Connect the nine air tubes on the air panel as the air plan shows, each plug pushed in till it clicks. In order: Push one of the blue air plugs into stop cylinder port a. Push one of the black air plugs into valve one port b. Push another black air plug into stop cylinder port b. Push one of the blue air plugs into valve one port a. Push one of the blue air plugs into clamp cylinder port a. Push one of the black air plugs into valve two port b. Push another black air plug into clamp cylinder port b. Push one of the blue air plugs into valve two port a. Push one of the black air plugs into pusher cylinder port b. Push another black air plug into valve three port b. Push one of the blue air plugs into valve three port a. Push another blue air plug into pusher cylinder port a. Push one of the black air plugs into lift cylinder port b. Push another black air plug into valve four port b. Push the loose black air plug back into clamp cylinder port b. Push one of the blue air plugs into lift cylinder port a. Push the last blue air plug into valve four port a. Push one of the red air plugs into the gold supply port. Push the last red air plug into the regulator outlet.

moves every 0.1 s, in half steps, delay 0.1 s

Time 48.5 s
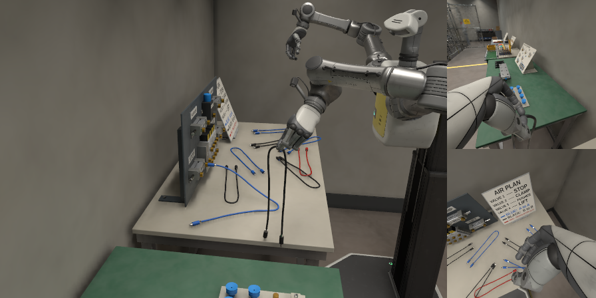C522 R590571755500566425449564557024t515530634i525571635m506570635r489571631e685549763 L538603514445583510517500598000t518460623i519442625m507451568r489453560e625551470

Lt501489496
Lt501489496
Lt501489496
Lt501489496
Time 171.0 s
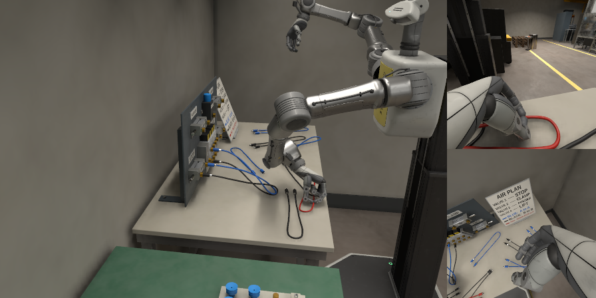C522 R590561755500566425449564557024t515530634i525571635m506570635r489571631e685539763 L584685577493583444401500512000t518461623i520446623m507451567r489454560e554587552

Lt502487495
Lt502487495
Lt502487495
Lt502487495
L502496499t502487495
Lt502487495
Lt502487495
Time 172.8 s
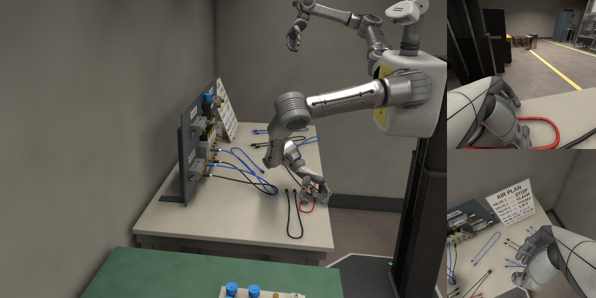C522 R590561755500566425449564557024t515530634i525571635m506570635r489571631e685539763 L584684577493583444401500512025t515478623i517420623m506453580r489456571e554587552

hold
hold
L502498499
hold
L501496497
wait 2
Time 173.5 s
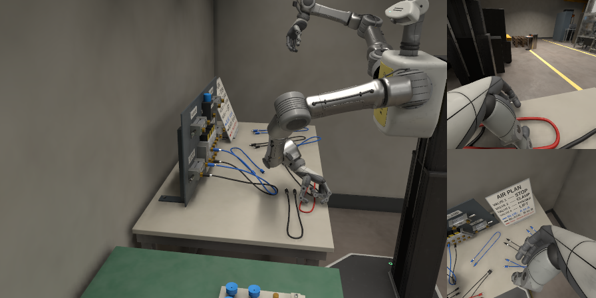C522 R590561755500566425449564557024t515530634i525571635m506570635r489571631e685539763 L584684577493583444401500512025t515478623i517421623m506453580r489456571e554586551

L502498499
hold
hold
L501498497
L501496497
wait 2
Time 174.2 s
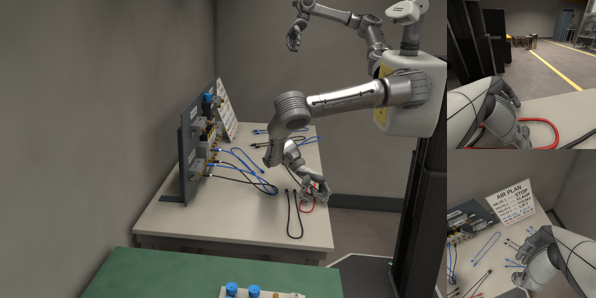C522 R590561755500566425449564557024t515530634i525571635m506570635r489571631e685539763 L584683577493583444401500512025t515478623i517421623m506453580r489456571e554586551

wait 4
L502490499
L503476503
L503460507
L502446512e495460508
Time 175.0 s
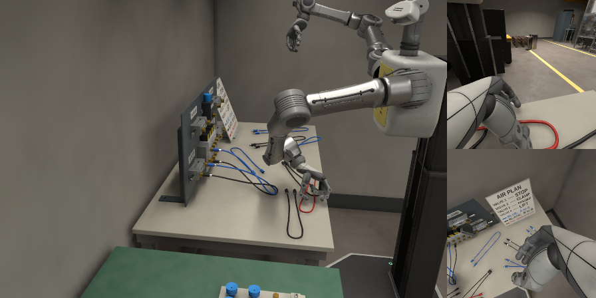C522 R590561755500566425449564557024t515530634i525571635m506570635r489571631e685539763 L585679578493583444401500512025t515478623i517421623m506453580r489456571e554583551

L503436514
L503434514
L504446511
L503458507
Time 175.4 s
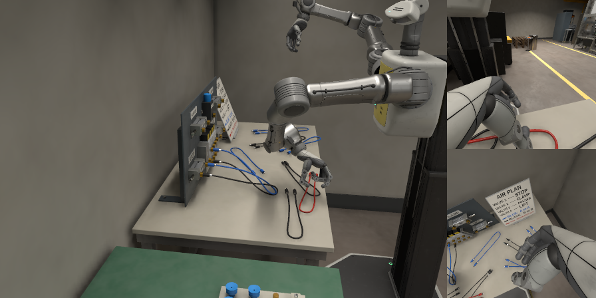C522 R590561755500566425449564557024t515530634i525571635m506570635r489571631e685539763 L585666581493583445401500512025t515478623i517421623m506453580r489456571e553573552

L501476504
hold
hold
hold
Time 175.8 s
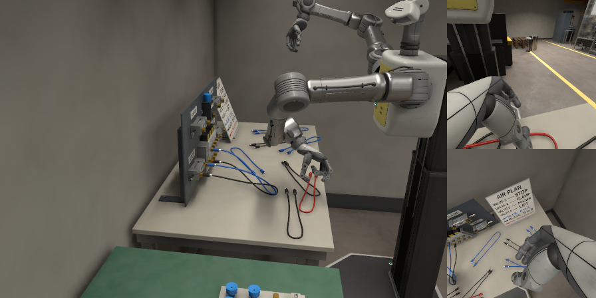C522 R590561755500566425449564557024t515530634i525571635m506570635r489571631e685539763 L585663582493583444401500512025t515478623i517421623m506453580r489456571e553571552

hold
L502496499t500499500
L503490503t500495499i500504499m500500499r500500499
L507482508t500498500i500501500m501500500r500501500
L511474511t501496500i501504500r500500501
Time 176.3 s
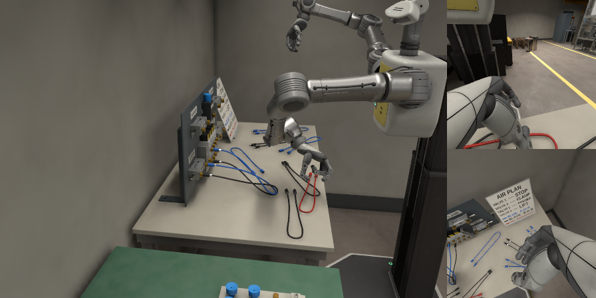C522 R590561755500566425449564557024t515530634i525571635m506570635r489571631e685539763 L585662582493583444401500512022t515476622i517422623m506453580r489456571e553570552

L523466510t501496500i501504501r500500501
L537458507t501495500
L553454503t501496500i500505500
L563454497t500495499i500505498m499500499r500500499
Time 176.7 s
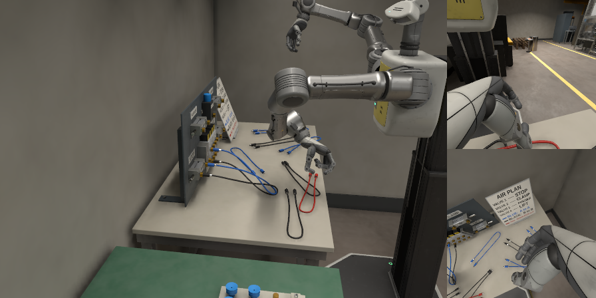C522 R590561755500566425449564557024t515530634i525571635m506570635r489571631e685539763 L591655585493583445401500512015t516471622i518426624m507453580r489457572e553566553

L562458493t500499500i500501500m499500500
L555464492i500501500
L540474493t500501500
L528484496
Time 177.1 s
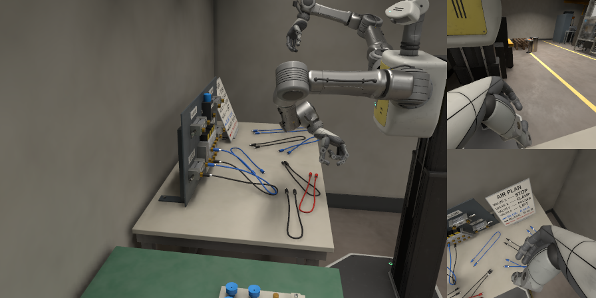C522 R590561755500566425449564557024t515530634i525571635m506570635r489571631e685539763 L603646584492583445401499513012t516469622i518429624m506453580r489457571e553562554

L516492496
hold
hold
hold
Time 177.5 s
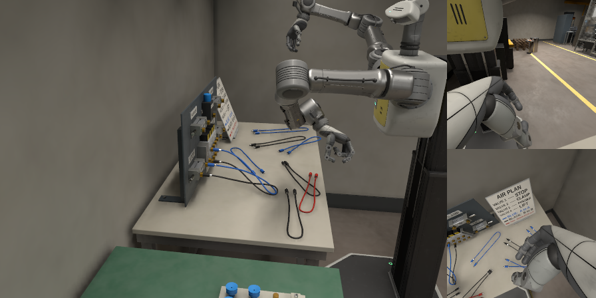C522 R590561755500566425449564557024t515530634i525571635m506570635r489571631e685539763 L605645584493583444401500512012t516469622i518429623m506453580r489457571e553562554

hold
L499500498502500499500
L494500502507502495500
L489500504512504493500
L483500506518504491500e502496478
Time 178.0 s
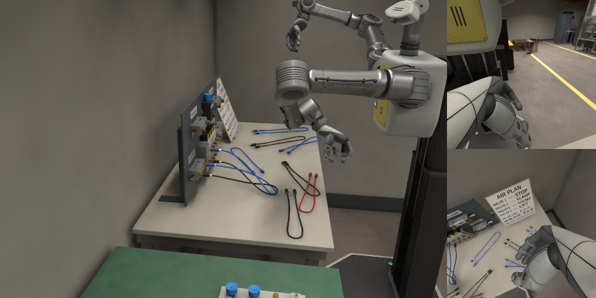C522 R590561755499566425449564557024t515530634i525571635m506570635r489571631e685539763 L604645585495585448401502514012t516469622i518429623m506453580r489457571e553562551

L478500509524506489500
L472500511529508487500
L466500513535512486500
L459496511540514487500
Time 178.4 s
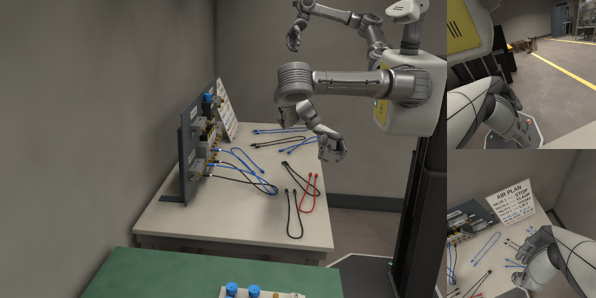C522 R590561755499566425449564557024t515530634i525571635m506570635r489571631e685538763 L598646588501594467402508520012t516469622i518429623m506453580r489457571e554562543

L452494510544514487500e513496435
L445492508549516488500e518500435
L438488507552520491500e521498426
L434482500556522495500e527502425
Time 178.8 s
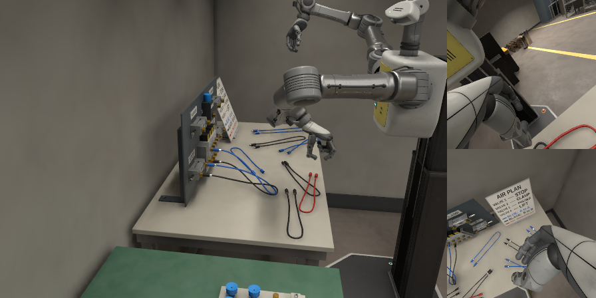C522 R590561755499566425449564557024t515530634i525571635m506570635r489571631e685539763 L587644592508600500407508535012t516469622i518429623m506453580r489457571e558562528

L427478494558522499500e532498417
L423472485560524505500e539498417
L420466475561528509500e544494414
L418460465560530516500
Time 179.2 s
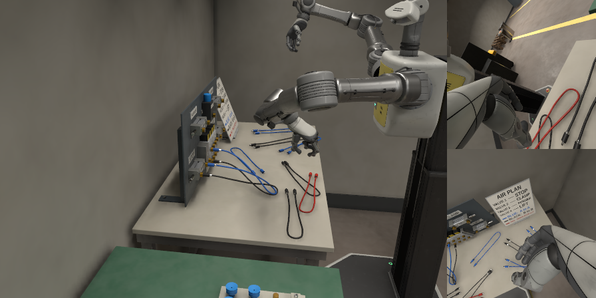C522 R590561755499566425449564557024t515530634i525571635m506570635r489571631e685539763 L568637590511588545416484552012t516470622i518429623m506453580r489457571e566561510

L418454454558530523500
L419446441556532528500
L425440428553534533500
L430434418549536537500
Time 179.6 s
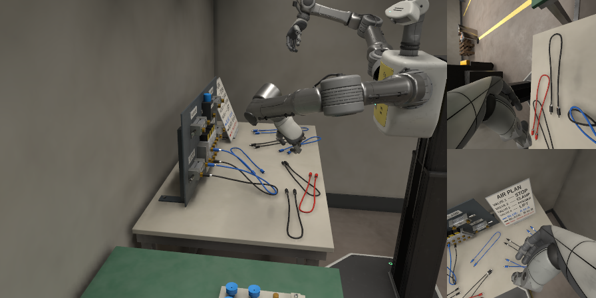C522 R590561755499566425449564557024t515530634i525571635m506570635r489571631e685539763 L551625579509566574436447556012t516470622i518429623m506453580r489457571e579559493

L439430410542536542500
L447428402536538544500
L459426398531538548500
L468424394525538548500
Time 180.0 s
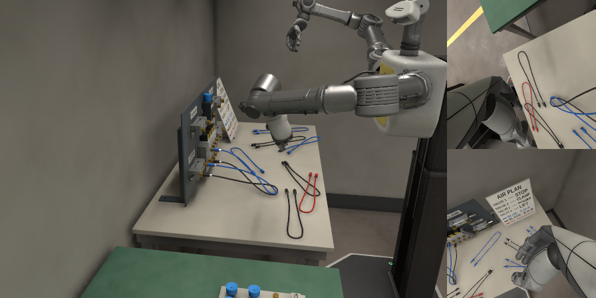C522 R590561755499566425449564557024t515530634i525571635m506570635r489571631e685539763 L542611562513551585468421552012t516470622i518429623m506453580r489457571e596555479

L480424392519538549500
L489424395514536548500
L499426397507536547500
L506428404502534544500
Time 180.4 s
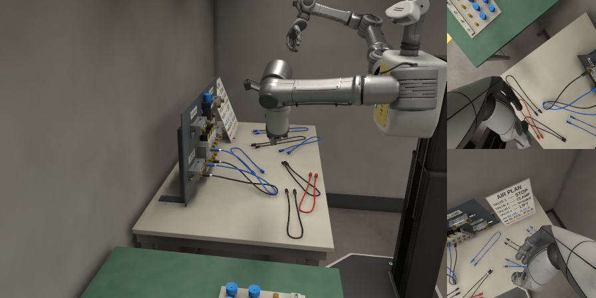C522 R590561754499566425449564557024t515530634i525571635m506570635r489571631e685539763 L539595539519547586511412546012t516470622i518429623m506453580r489457571e612548472

L510432410499532541500
L515434417497532537500
L520440424494530534500
L522446434493526531500
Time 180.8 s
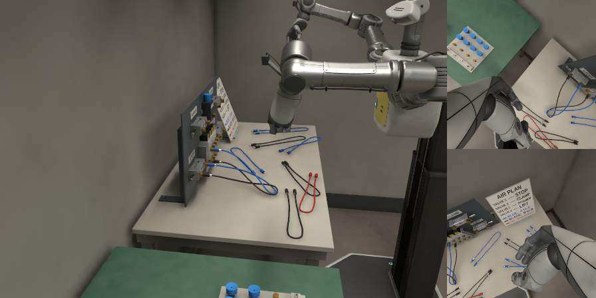C522 R590561754500566425449564557024t515530634i525571635m506570635r489571631e685539763 L542582521524555580545421541012t516470622i518429623m506453580r489457571e626542469

L521454445491522527500
L519460454492518523500
L515466462494516517500
L513474472494512513500
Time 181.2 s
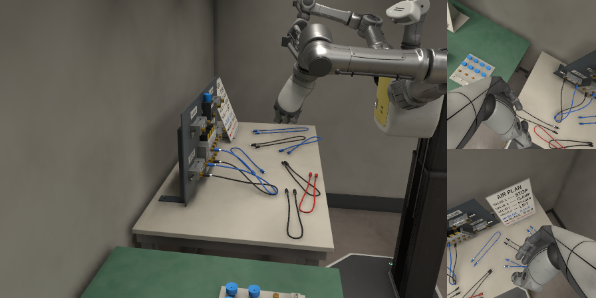C522 R590561754499566425449564557024t515530634i525571635m506570635r489571631e685539763 L545574511525564573563432538012t516470622i518429623m506453580r489457571e634539468

L510482481495508508500
L507490491
L505496496
hold
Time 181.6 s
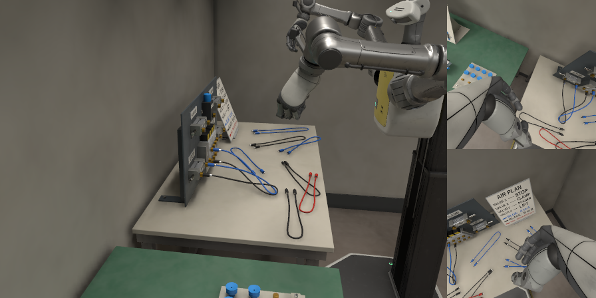C522 R590561754500566425449564557024t515530634i525571635m506570635r489571631e685539763 L546571508525566571567436537012t516470622i518429623m506453580r489457571e636538468

hold
hold
hold
L504498500
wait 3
Rt500498500i500503501m500499499
Rt498488502i499515503m499488491r500492496
Rt496474501i497529502m499477471r499479480
Rt494465499i494533499m500480459r500471456
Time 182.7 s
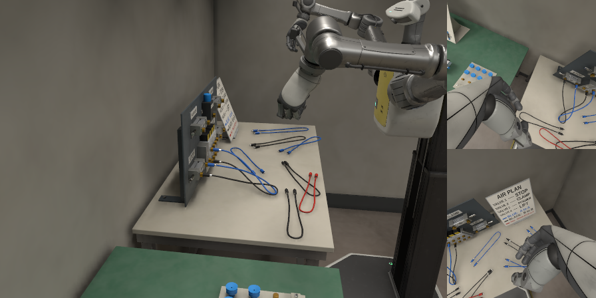C522 R590561754500566425449564557036t513520636i524585638m506558624r488562626e685539763 L546571508525566571567436537012t516470622i518429623m506453580r489457571e636538468

Rt495470497i494527496m501491459r501481453
Ri494515497m501498474r501494462
Rr501500484
Rm500499495r500500493
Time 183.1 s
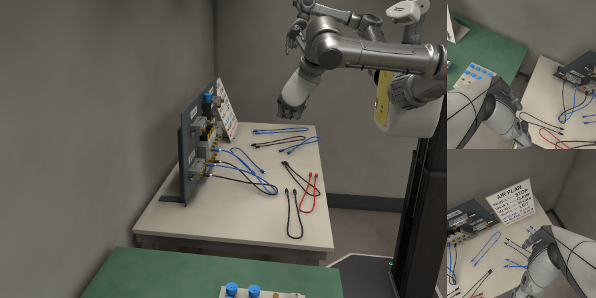C522 R590561754500566425449564557073t509491633i517612634m506548583r489543576e685539763 L547571508525566571567436537012t516470622i518429623m506453580r489457571e636538468

Rr500501497
R497504499r500501497
R480520499504500500500
R452546499509502501500
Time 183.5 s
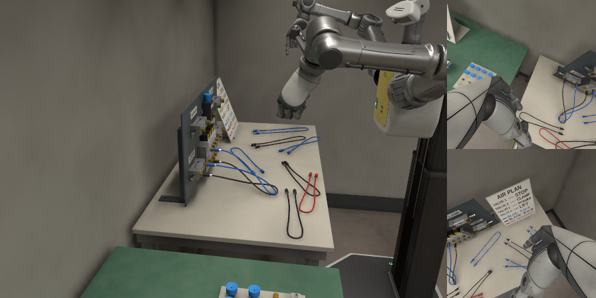C522 R588563754499567426449564558073t509490633i516611635m506547580r489543571e683539763 L547571508525566571567436537012t516470622i518429623m506453580r489457571e636538468

R421574496514504503500
R392604486519502505500
R374628474524500508500
R361646455528494513500e393528505
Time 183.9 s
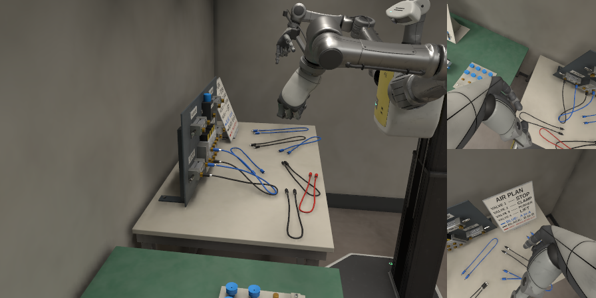C522 R566584752497576435448555566073t509490633i516611635m506547580r489543571e668543765 L546571508525566571567436537012t516470622i518429623m506453580r489457571e636538468

R356656431531486520500e378526496
R357660403534478528500e370528486
R371658372532468533500e363528473
R391654340527456537500e360526460
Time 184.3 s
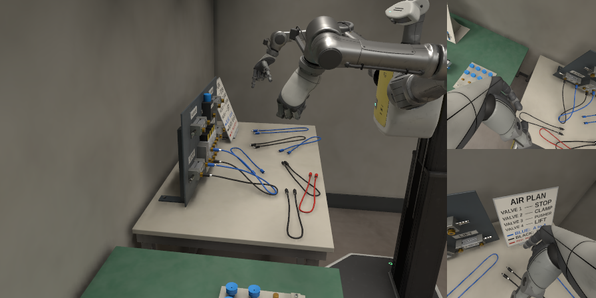C522 R540613738494586450433534566073t509490633i516611635m506547580r489543571e642549763 L546571508525566570567436537012t516470622i518429623m506453580r489457571e637538468

R420644314519446538500e362528448
R456632298509436535500e369526437
R496620289499430530500e378522429
R532604299492430524500e392520426
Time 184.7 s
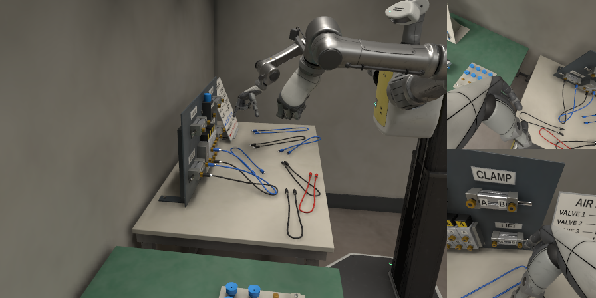C522 R525643699492590456407509535073t509490633i516611635m506547580r489543571e615554750 L546572508525566571567436537012t516470622i518429623m506453580r489457571e637538468

R562586322489434517500e407518426
R581572349488438509500
R587558381486444503500
R579542416489456498500
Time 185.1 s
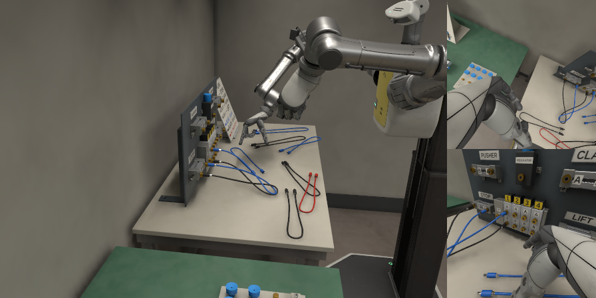C522 R538661663506586449401500488073t509490633i516611635m506547580r489543571e599558738 L546572508525566571567436537012t516470622i518429623m506453580r489457571e637538468

R559528447492470497500
R534514472495484498500 L503498503
R515504490
hold
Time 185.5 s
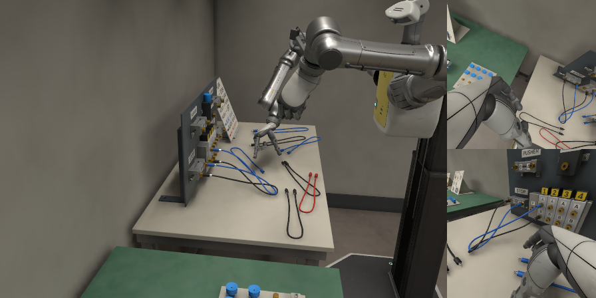C522 R548666653517583447405500470073t509490633i516611635m506547580r489543571e595559733 L546572508525566571567436537012t516470622i518429623m506453580r489457571e637538468

hold
hold
hold
hold
R504498505
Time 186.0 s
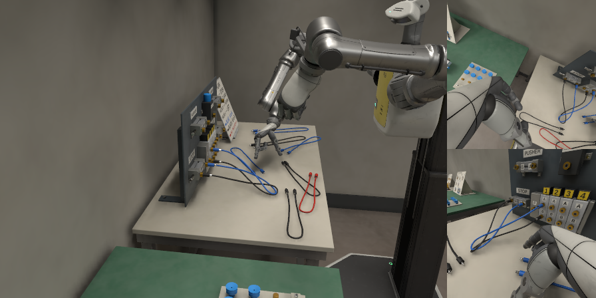C522 R548666653517583447405500470073t509490633i516611635m506547580r489543571e595559732 L546572508525566571567436537012t516470622i518429623m506453580r489457571e637538468

R505500507
hold
hold
hold
R494500502t500504501i500498500
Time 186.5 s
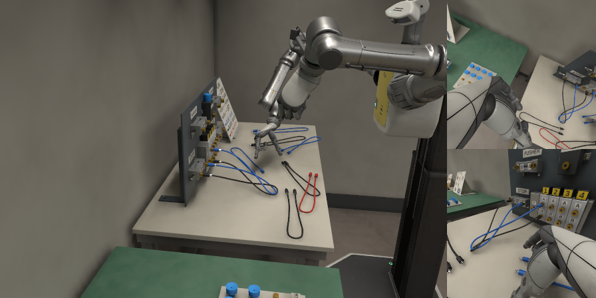C522 R549666654517583447405500470073t509490633i516611635m506547580r489543571e595559733 L547571508525566571567436537012t516470622i518429623m506453580r489457571e637538468

R486504503t500512503i500491503m500500499r500500499
R474508506t501505501i500498501m501500500r499500500
R462512508t501505500i500498499r500500501
R450518511500498500500t501504499i500497499m500500501r500500501
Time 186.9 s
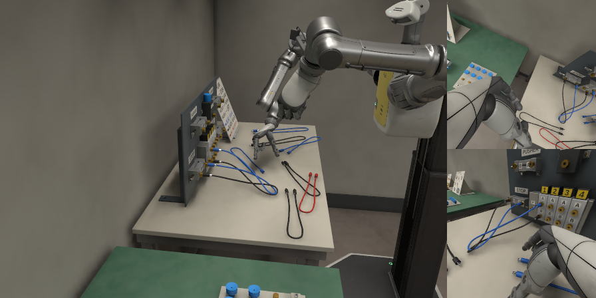C522 R544667654517583447405500470062t510497635i516605636m507547580r489543571e591558727 L547571508525566571567436537012t516470622i518429623m506453580r489457571e637538468

R444522511t501508499i500492499
R446518510t502509499i500490499
R457516510t502510496i500490495
R469512510t502510493i500490492
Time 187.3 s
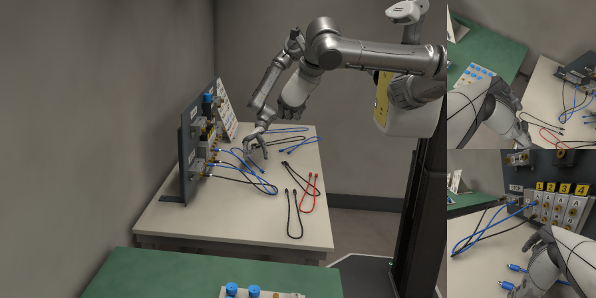C522 R533672656518583447405500469049t511506634i516595635m507547581r489543572e584559716 L546572508525566571567436537012t516470622i518429623m506453580r489457571e637538468

R481508507t503510490i500490489
R493502503t502510491i500490492
Rt502510495i501490496
Rt501508498i501490499
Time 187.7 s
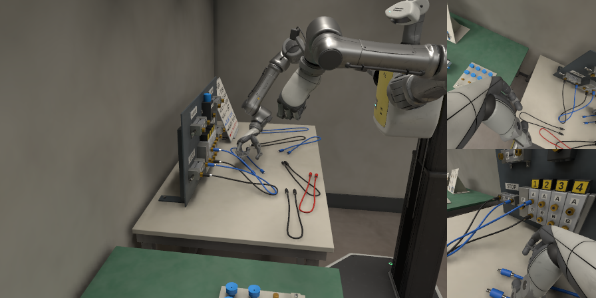C522 R529673657518583447405500469026t515521623i517580623m507547581r489543572e583561714 L547571508525566571567436537012t516470622i518429623m506453580r489457571e637538468

Ri501495500
Ri501495500
Rt500503500i500496500
Rt501505500
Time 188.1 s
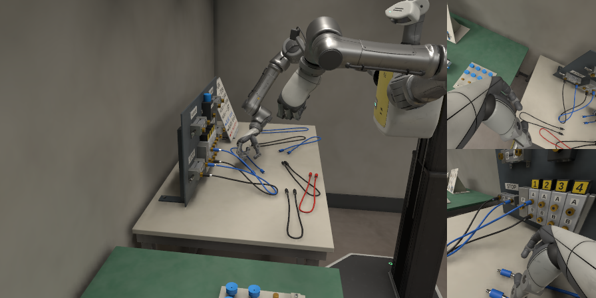C522 R529673657517583447405500469019t516525622i518573623m507547581r489543572e583561714 L547572508525566571567436537012t516470622i518429623m506453580r489457571e637538468

Ri500498500
R503500501t500503499i500496499m500500499r500500499
R503508492t500501500i500499500
R505518481t500501500
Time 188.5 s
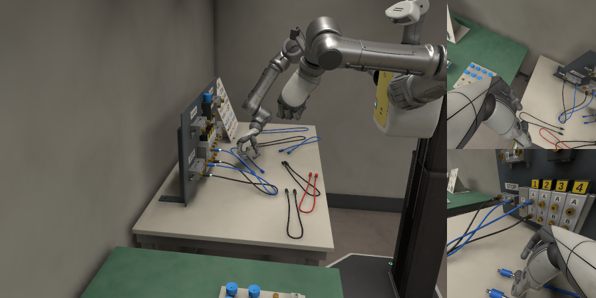C522 R529674656517583447405500469012t516530622i518570623m507547580r489543571e583561714 L547571508525566571567436537012t516470622i518429623m506453580r489457571e637538468

R506528470m500500501
R505534464500498500500r500500501
R506536470
R504530481
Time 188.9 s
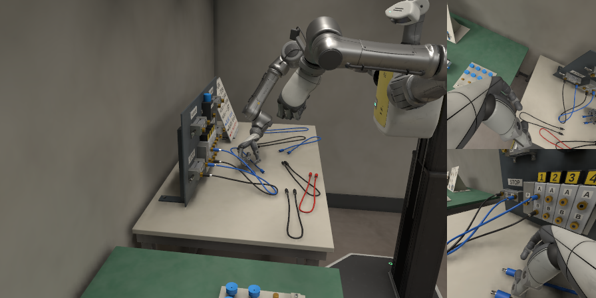C522 R530680650518583447405501468012t516531622i518570624m507547580r489543571e581568711 L546572508525566571567436537012t516470622i518429623m506453580r489457571e637538468

R501522491
R496516495
R490512495
R487508494
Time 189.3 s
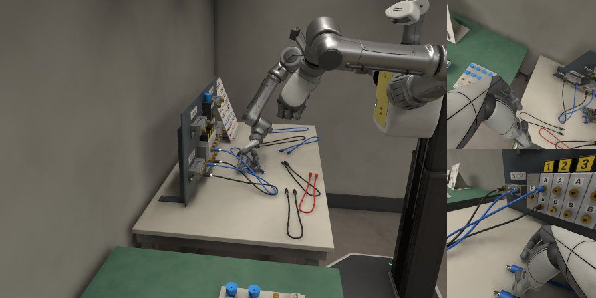C522 R529685648518583447405501468012t516531622i518571624m507547580r489543572e580572709 L547571508525566571567436537012t516470622i518429623m506453580r489457571e637538468

R492506497
R501506502
hold
hold
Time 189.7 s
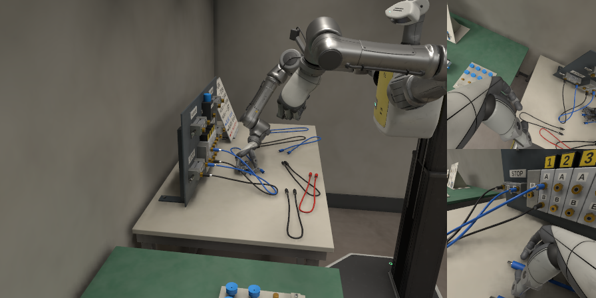C522 R527686648518583447405500468011t517531622i518570623m507547580r489543572e580574708 L547572508525566571567436537012t516470622i518429623m506453580r489457571e637538468

hold
Rt500502500i500497500
Rt501504500i501495500
hold
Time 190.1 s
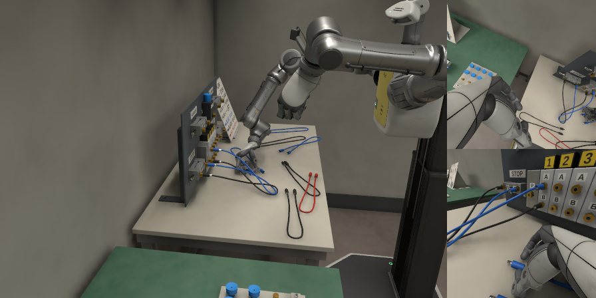C522 R527686648518583447405500468010t517532622i518569623m507547580r489543572e580574708 L547572508525566571567436537012t516470622i518429623m506453580r489457571e637538468

Rt501504500i501496500
R504500500t501504500i500496500
Ri500496501
Rt500500501i500498501
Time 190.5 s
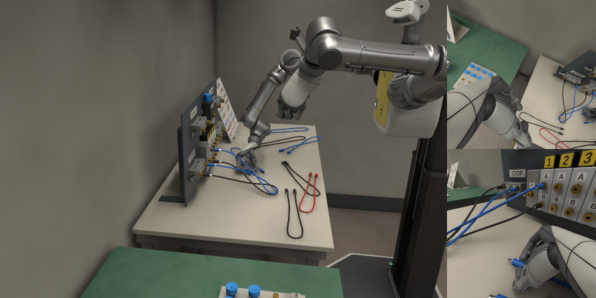C522 R528687648518583447405500468003t517536622i519564623m507547580r489543572e580574708 L547572508525566571567436537012t516470622i518429623m506453580r489457571e637538468

R503500501t500502500i500498499m500500499r500500499
Rt501506498i501495497m500500497r500500497
Rt500509496i501492495m500500496
Rt500509497r500500497
